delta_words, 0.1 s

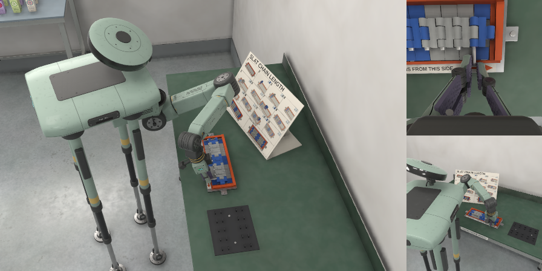R 10 1439 1105, 28 96 4, 13 0 -99, 8. Base. Camera 2349, 0 73 68, 100 1 0

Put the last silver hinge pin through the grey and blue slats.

R right 4 away 1 tipaway 0 close 8 B500500500
